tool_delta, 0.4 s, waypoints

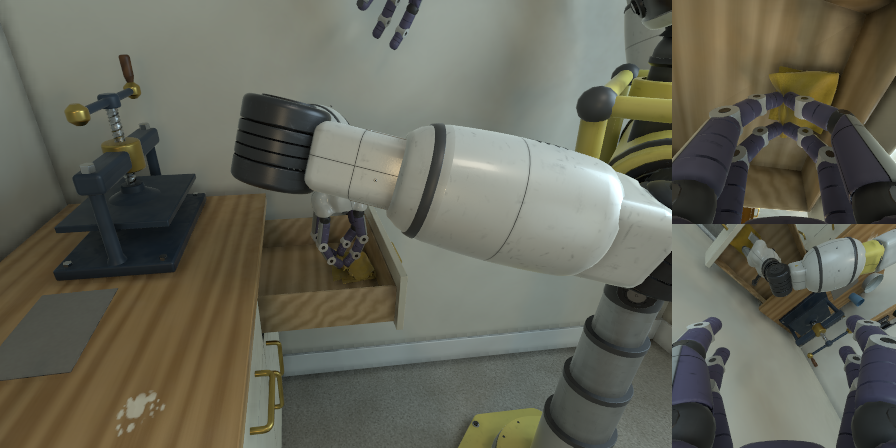R 87 -11 1030, -56 82 -9, -41 -37 -84, 202, tips 29 -117 235, 29 116 235, -29 116 235, -29 -116 235. L 5 607 971, 2 100 1, 95 -3 31, 0, tips 30 10 236, 29 -14 236, -29 -13 236, -29 10 236. Camera 1350, -1 46 89, 100 1 0

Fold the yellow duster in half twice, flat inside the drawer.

R500500500500500500500t500500500i500500500m500500500r500500500 L500499486500500500500t500489496i500515494m500515494r500487494
